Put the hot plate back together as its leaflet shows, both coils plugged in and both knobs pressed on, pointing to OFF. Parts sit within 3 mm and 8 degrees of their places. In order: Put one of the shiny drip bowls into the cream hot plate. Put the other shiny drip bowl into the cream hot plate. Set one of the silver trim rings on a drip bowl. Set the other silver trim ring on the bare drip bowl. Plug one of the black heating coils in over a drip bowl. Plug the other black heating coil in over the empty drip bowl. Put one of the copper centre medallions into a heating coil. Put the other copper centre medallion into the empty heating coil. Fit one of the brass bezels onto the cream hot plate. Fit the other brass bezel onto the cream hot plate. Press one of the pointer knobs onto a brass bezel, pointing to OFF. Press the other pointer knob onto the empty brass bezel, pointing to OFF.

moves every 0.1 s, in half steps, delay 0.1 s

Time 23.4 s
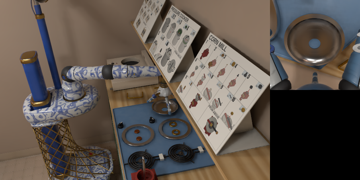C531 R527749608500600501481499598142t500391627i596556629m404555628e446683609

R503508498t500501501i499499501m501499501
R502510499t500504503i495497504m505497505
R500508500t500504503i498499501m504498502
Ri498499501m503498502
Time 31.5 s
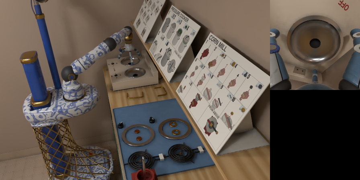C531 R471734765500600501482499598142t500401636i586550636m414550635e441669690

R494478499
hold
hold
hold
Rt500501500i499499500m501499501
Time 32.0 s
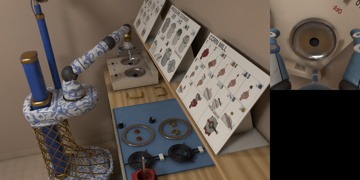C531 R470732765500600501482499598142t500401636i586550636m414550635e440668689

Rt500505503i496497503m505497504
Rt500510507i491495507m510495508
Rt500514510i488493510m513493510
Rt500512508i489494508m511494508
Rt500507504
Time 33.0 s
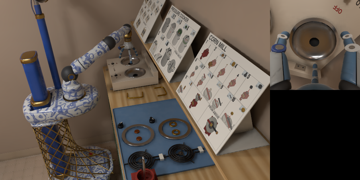C531 R470732765500600501482499598142t500418647i572541646m429541647e440668690

R501498420t500511500i490494500m510494500e522464415
R500498401500498500500t500509500i490494500m509495500e521460399
R501498391t500506500i490494500m509494500e512458390
R500496386500496500500t500505500i490494500m509494500e502458392
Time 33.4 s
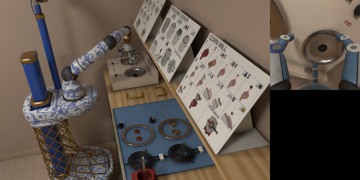C531 R470732751500600501481499598121t500431647i560534647m440535647e444661674

R501496384499496503500t500505500i490494500m509495500e494462395
R501496384499496503500t500507500i490494500m510495500e486466398
R501498384498496501500t500508500i490494500m510495500e481470401
R501498384498496501500t500508499i490494498m510494499e476474405
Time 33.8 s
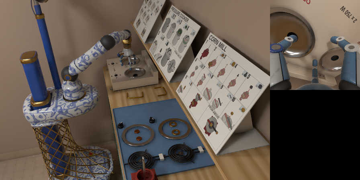C531 R470731727500600502479498598098t500438647i547527647m452528647e443652652

R501498384498496501500t500508500i490494494m510494496e470478407
R503500384498496501500t500508500i490494490m510494492e465482410
R503502384498496501500t500509500i489494488m511494488e462486412
R502502385498496501500t500510496i496498494m509495490e460488416
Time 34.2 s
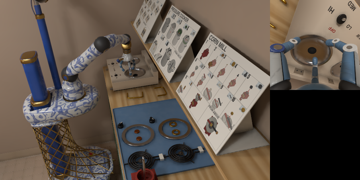C531 R470731703501600501476499597071t500449647i534519641m465520643e436647631

R502504385498496501500t500512492i496498496m503498494e457492418
R502506385498496501500t500512488m502499497e453498423
R500508386498496501500t500511492i498499498e450502427
R500508386498496501500t500506500i495497497m506497498e450504430
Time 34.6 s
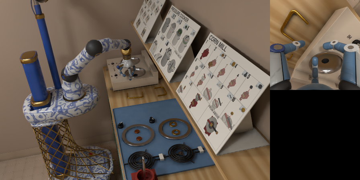C531 R470733676500600501473499596048t500465637i527515633m473516633e424646610

R502510385498496501500t500498501i499500500m501499500e449508433
R502512385498496501500t500500497e450512437
R501514388500496500500t500501496i501501501e448514441
R501514388499496498500t500503498i496497498m504498498e448516446
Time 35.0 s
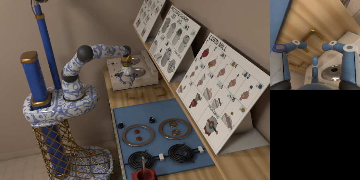C531 R470735655500600501470499595044t500467636i525515632m475514632e416647599

R502514385497496499500t500499499i501500500m499501500e449518450
R501514388497496499500t500501499e452520455
R501516388e455522458
R501516388498496501500e458524463
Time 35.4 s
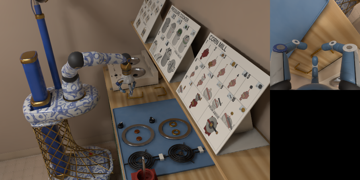C531 R470738631500600501467499594043t500469633i525514632m475515632e405652588

R502516385498496501500e460526467
R503514387499496498500e464526469
R501514388499496498500e468526471
R500516386497496499500e473528475
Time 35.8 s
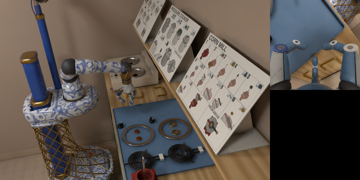C531 R470741607500600501465499593044t500470633i526515632m474515632e397657580

R500516386497496499500e478528479
R503514387497496499500e484530480
R503514387e489532481
R503516387499496498500e493534483
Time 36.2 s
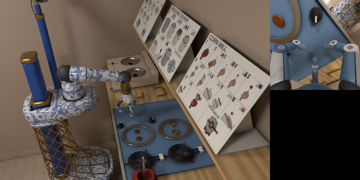C531 R470744583500600501462499592044t500470633i526515632m474515632e391664575

R502516385e499534484
R503516387497496499500e507538486
R503516387497496499500
R504516388497496499500
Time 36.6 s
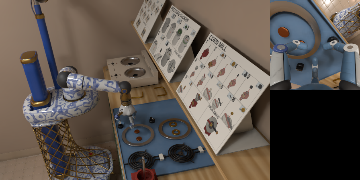C531 R470747560500600501459499591044t500470633i526515632m474515632e391672572

R502516392
R503514398497498499500
R504512420
R503508444
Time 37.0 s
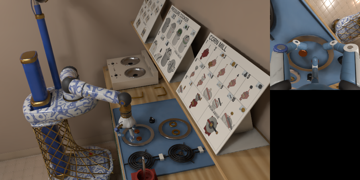C531 R470751537499600501457499590044t500470633i526515632m474515632e397680570

R503502472e514516500
hold
hold
hold
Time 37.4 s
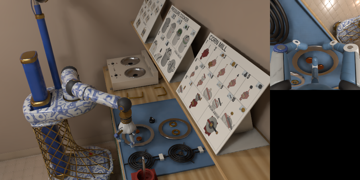C531 R470752529500600501457499590044t500470633i526515632m474515632e401683571

hold
hold
R503498501
hold
hold
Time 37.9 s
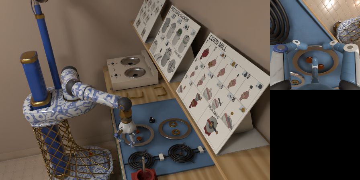C531 R470752530500600500457500590044t500470633i526515632m474515632e401683571

hold
R498516501
R497532502
R497536502
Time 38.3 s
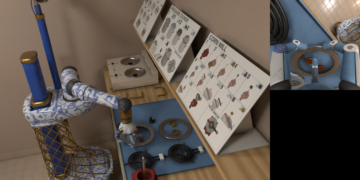C531 R470754530500600500457500590044t500470633i526515632m474515632e401684571

R499530503
R499518503
hold
Rt500505501i496498501m503498501
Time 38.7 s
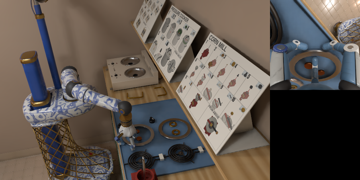C531 R470758530500600500457500590043t500470632i526514632m474515632e400686570

hold
Rt500505501m504498501
Ri496498501m504498501
Rt500502501i496498501m504498501
